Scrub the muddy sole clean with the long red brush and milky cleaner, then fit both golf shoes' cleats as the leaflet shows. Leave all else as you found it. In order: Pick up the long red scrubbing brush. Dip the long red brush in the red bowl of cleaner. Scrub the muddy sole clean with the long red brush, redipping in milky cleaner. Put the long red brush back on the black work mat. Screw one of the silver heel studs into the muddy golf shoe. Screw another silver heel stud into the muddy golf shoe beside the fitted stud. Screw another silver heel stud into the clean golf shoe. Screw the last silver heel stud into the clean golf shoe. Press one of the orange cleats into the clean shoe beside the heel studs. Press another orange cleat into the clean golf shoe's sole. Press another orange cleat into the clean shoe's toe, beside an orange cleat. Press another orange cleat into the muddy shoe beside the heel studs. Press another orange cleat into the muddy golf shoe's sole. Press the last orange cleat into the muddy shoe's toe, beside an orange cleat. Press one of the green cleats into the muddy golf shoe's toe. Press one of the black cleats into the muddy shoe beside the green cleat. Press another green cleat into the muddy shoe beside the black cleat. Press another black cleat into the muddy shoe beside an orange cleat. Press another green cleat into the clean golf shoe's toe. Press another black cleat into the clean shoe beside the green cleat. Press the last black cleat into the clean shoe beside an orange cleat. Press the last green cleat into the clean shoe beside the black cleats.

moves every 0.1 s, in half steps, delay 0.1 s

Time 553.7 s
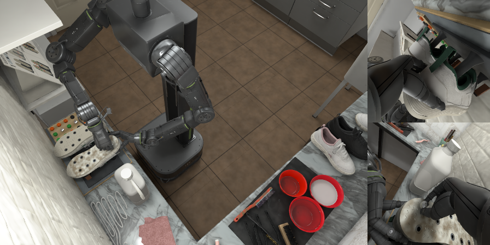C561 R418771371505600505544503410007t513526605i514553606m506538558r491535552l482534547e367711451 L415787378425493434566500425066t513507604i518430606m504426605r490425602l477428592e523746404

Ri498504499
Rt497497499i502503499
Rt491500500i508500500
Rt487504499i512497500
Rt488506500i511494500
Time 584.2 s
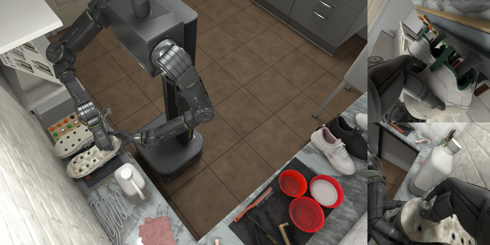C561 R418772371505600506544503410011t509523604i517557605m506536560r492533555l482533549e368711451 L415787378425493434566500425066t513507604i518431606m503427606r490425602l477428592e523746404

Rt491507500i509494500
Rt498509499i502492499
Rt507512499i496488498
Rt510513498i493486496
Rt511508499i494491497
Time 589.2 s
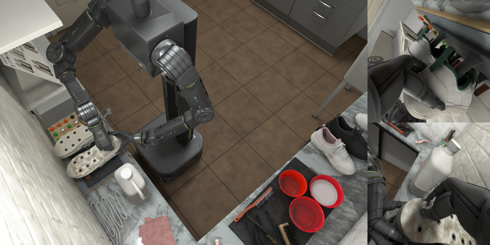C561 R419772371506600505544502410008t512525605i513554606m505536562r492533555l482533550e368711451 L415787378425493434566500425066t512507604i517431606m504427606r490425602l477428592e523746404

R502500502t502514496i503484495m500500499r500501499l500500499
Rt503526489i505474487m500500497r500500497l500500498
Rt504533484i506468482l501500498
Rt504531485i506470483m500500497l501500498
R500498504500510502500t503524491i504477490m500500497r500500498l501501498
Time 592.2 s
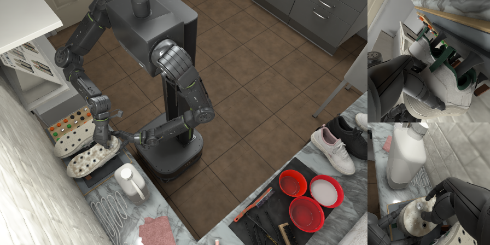C561 R416765373505600505481506402016t509519604i514559605m505536557r492534550l482534545e371719454 L415787378425493434566500425066t513507604i517431606m504427606r490425602l477428592e523746404

R429482593500534502500m500500504r500500502e430442561
R420492605500538502500l500500501e426428567
R418496609500540504500t501500500m500500502r500500502l501500501e433420569
R418496609502540504500t501500500m500500502l501500501e441424572
R418496609502540504500r500500502l501500501e455444586
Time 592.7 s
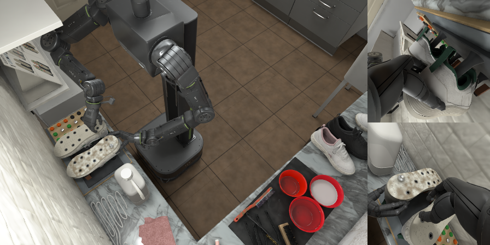C561 R400762394504600502456504410017t512518604i513561606m505536562r492534553l482533548e357705468 L415787378425493434566500425066t513507604i517431606m504427606r490425602l477428593e523746404

R416496609502540502500l500500501e468464601
R418498609500540502500r500500502l500500501e478476611
R418498609500540504500l500500501
R418504609502540504500
R420516607502542504500l500500501
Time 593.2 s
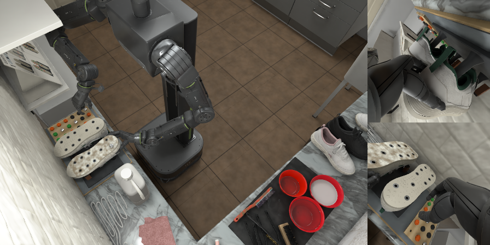C561 R383762416503600501432503427017t512518605i513561606m505536563r492534555l482533549e352699491 L415787378425493434566500425066t513507604i517431606m504427606r490425602l477428593e523746404

R424534601500542504500e512492600
R433562591500538504500e517504577
R443586576500534504500e518516557
R452602566500530504500
R456610562500528504500
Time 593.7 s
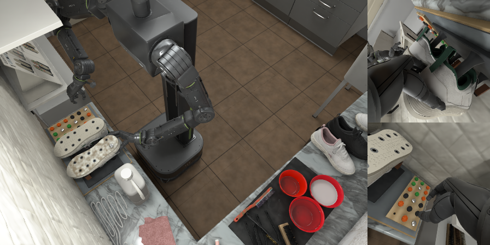C561 R368775434501600501415501448017t512518605i513561606m505536563r492534555l482533550e355700508 L415787378425493434566500425066t513507604i517431606m504427606r490425602l477428593e523746404

R462614557500524504500
R468612553500520502500
R478598541
R487576529
R495544516
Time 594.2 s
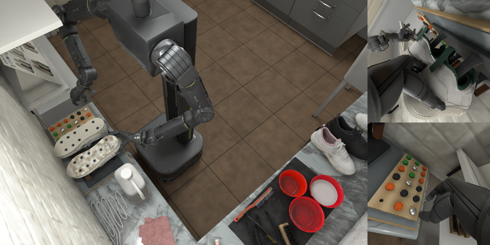C561 R362797444500600500409500459017t512518605i513561606m505536563r492534555l482533550e359709510 L415787378425493434566500425066t513507604i517431606m504427606r490425602l477428593e523746404

hold
hold
hold
hold
hold
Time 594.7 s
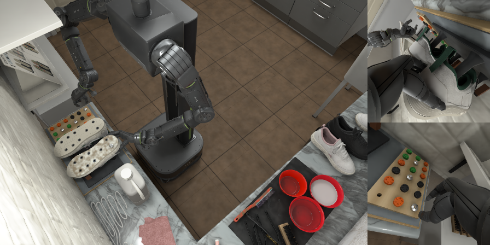C561 R361800445500600500409500459017t512518605i513561606m505536563r492534555l482533550e360710510 L415787378425493434566500425066t513507604i517431606m504427606r490425602l477428593e523746404

hold
R504498498
hold
hold
Lt498467502i501516498m499514497l499502500
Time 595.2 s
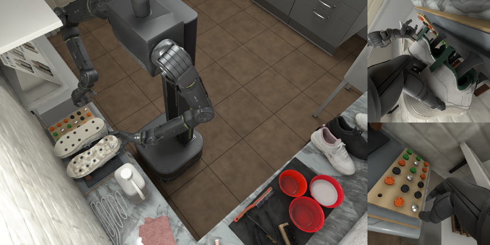C561 R362799445500600500409500459017t512518605i513561606m505536563r492534555l482533550e360710510 L415787378425493434566500425066t513507604i517431606m504427606r490425602l477428593e523746404

hold
hold
R502516494
R504534490 Ll501503501
R504546490
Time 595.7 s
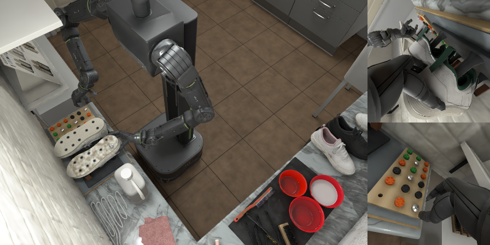C561 R362802444500600500409500459017t512518605i513561606m505536563r492534555l482533550e360711508 L415787378425493434566500425066t513507604i518431606m503427606r490425602l476428592e523746404

R502544494e507524474
R502532498
R502522500
R502512502
hold
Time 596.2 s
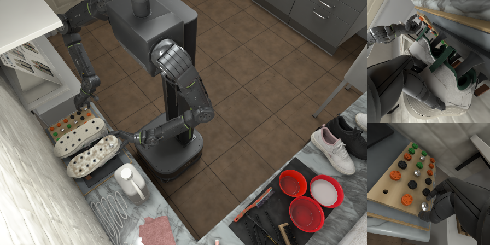C561 R362809443500600501409500459017t512518605i513561606m505536563r492534555l482533550e362715505 L415787378425493434566500425066t513507604i518431606m503427606r490425602l477428593e523746404

hold
hold
Rt500505500i500493499
hold
Rt500505500i500493500
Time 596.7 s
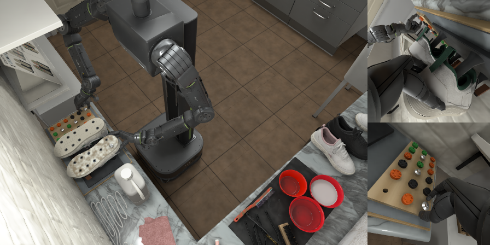C561 R362809443500600500409500459012t513521605i513556605m505536563r492534555l482533550e362715505 L415787378425493434566500425066t513507604i518431606m503427606r490425602l477428593e523746404

Rt500505500i500495500
Rt500504500i500495500
Rt500502500
Rt500504499i501494499m500500499
Rt501508497i502490497m500500498r500500498l501500498
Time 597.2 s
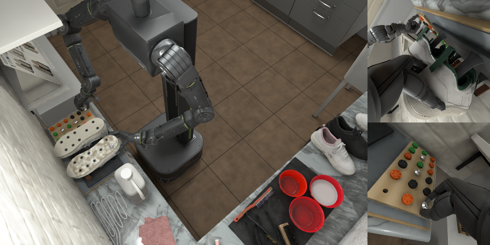C561 R362809443500600500409500459008t513524605i513552606m505536563r492534555l482533550e362715505 L415787378425493434566500425066t513507604i518431606m503427606r490425602l477428593e523746404

Rt501512496i502487495m500500497
Rm500500497r500500498
R502492500t501514496i502488496m500500497r500500498l500500498 Li499516498m501514497l500502500
R502482500m500500497r500500498
R502458498r500500498l500500498
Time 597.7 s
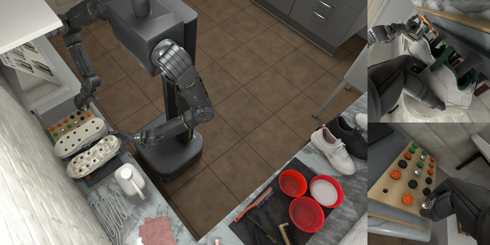C561 R362808443500600500409500459006t512525604i513551605m505536558r492534552l482533547e361715505 L415787378425493434566500425066t513507604i518431606m503427606r490425602l477428592e523746404

R506428496m500500497r500500498l500500498
R510404490500498500500e481454523
R515392483500490500500t502512497m500500497r500500498l500501498e481450521
R521396475500480500500e481450515
R525404467500468498500m500501498r500500498l500501498
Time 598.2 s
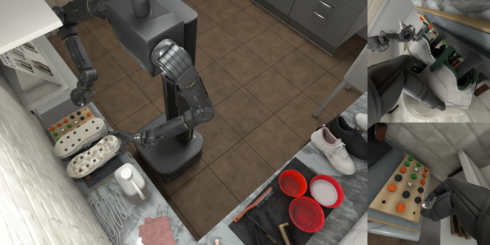C561 R364790440500600500411500455006t512525604i514551606m505536554r492534549l482534544e358706510 L415787378425493434566500425066t513507604i518431606m503427606r490425602l477428592e523746404

R527412463500460498500
R528416459500456498500
R530418459500454498500m500501499r500501499l500501499
R530418459500454496500
R532426455500454496500 Ll501503501
